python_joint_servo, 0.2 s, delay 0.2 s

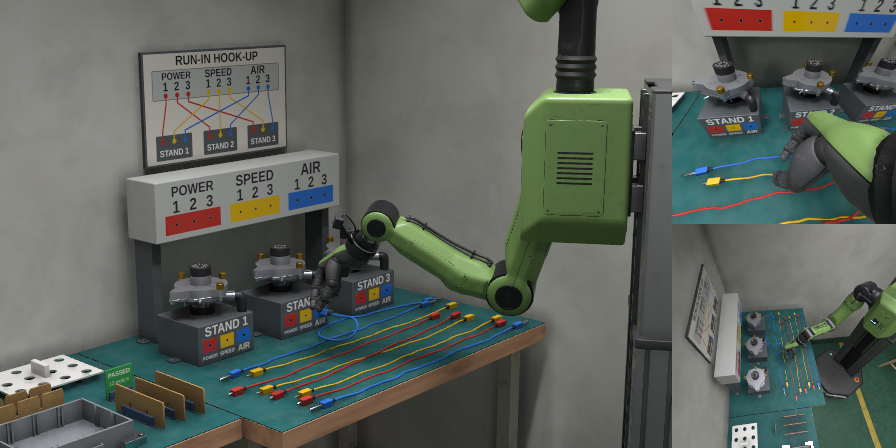R joints 10 12 112 -86 68, 543 -227 120, 31 38 -87, 57 -81 -15, 8, tips 15 30 124, 15 63 125, 7 44 74, -10 40 66. Torso joints 714. Base. Camera 44 1784 733, 22 -95 -21, -98 -22 -1
arm.servo_j([0.174, 0.206, 1.960, -1.505, 1.192])
arm.gripper.move(0.008)
arm.move_thumb(0.015, 0.030, 0.124)
arm.move_index(0.015, 0.063, 0.125)
arm.move_middle(0.007, 0.044, 0.074)
arm.move_ring(-0.010, 0.040, 0.066)
torso.move(0.714)
base.move(0.000, 0.000, 0.000)

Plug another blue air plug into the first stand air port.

arm.servo_j([0.290, 0.052, 1.617, -1.114, 0.799])
arm.gripper.move(0.009)
arm.move_thumb(0.015, 0.031, 0.124)
arm.move_ring(-0.010, 0.040, 0.065)
